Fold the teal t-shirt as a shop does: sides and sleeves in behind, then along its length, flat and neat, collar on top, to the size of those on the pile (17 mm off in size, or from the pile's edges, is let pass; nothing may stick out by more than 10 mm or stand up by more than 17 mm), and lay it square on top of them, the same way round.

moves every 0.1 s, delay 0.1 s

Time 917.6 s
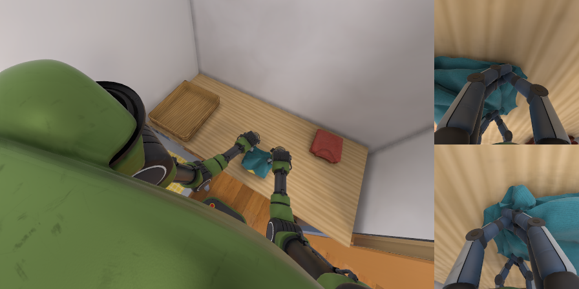C563 R589727338494599509438503422000t500500644i512500646m488501646e560654237 L561728359511599497549497587000t500502645i512500646m488495647e481654291

R505504506501500499500 L505502507502500499500
R506504508502500499500 L505502509
R507504509 L506502510502500499500
R507504510502500499500 L506503510502500499500
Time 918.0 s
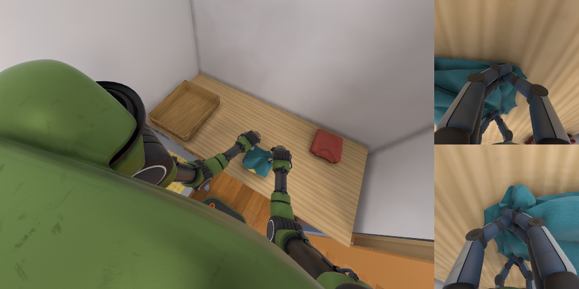C563 R590727340495599510438505422000t500500644i512500646m488501646e561654239 L562728361512599499549495587000t500502645i512500646m488495647e482653293

R507504510 L507503510502500499500
R507504509502500498500 L506502510502499499500
R507504509 L506502510502499499500
R507504509502500498500 L506502510502500499500
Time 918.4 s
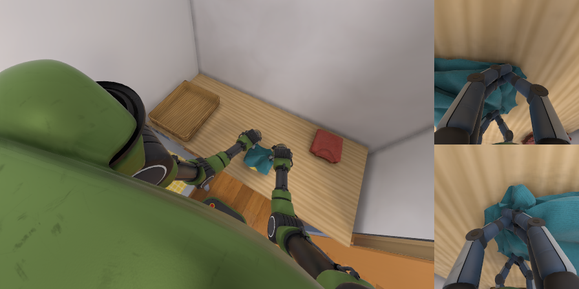C563 R592727344496599512438507422000t500500644i512500646m488501646e562653242 L564728364513599501549493587000t500502645i512500646m488495647e485653295

R507504509502500499500 L506503510502500499500
R506504509502500499500 L506502510502500499500
R506504509502500499500 L507502510503500499500
R506504509502500499500 L506502510
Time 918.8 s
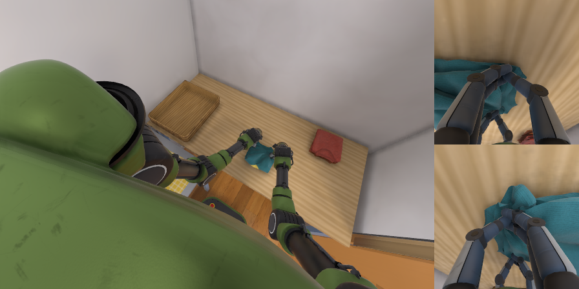C563 R595727347497599515438510422000t500500644i512500646m488501646e563652245 L567728368515599503548490587000t500502645i512500646m488495647e487652297

R506504508 L506503509502500499500
R505504507501500499500 L505502508
R504504505
L502503503501500500500
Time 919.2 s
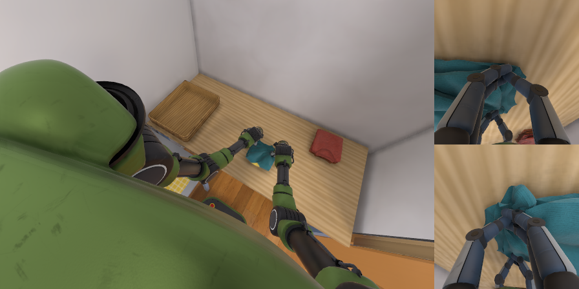C563 R597727350499599517438512422000t500500644i512500646m488501646e564651248 L569728371516599505548488587000t500502645i512500646m488495647e489650299

hold
hold
hold
hold
B501500500
